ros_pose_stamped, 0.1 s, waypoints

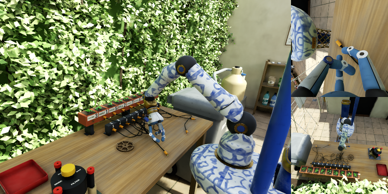R 413 56 67, -58 25 -77, 71 -31 -64, 24, tips 0 29 102, 14 7 146, -13 7 147. Base. Camera -41 803 602, 58 -75 -32, -78 -62 4
pose: {position: {x: 0.4126, y: 0.0555, z: 0.0673}, orientation: {x: -0.786, y: -0.518, z: 0.187, w: 0.281}}
gripper: {position: 0.0237}
thumb: {thumb_x: 0.0000, thumb_y: 0.0288, thumb_z: 0.1021}
index: {index_x: 0.0135, index_y: 0.0073, index_z: 0.1462}
middle: {middle_x: -0.0135, middle_y: 0.0074, middle_z: 0.1468}
base: {forward: 0.0000, left: 0.0000, turn_left: 0.000}

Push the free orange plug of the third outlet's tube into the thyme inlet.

pose: {position: {x: 0.4055, y: 0.0555, z: 0.0539}, orientation: {x: -0.779, y: -0.531, z: 0.187, w: 0.274}}
thumb: {thumb_x: 0.0000, thumb_y: 0.0281, thumb_z: 0.1011}
middle: {middle_x: -0.0138, middle_y: 0.0073, middle_z: 0.1460}
base: {forward: 0.0000, left: 0.0001, turn_left: 0.000}
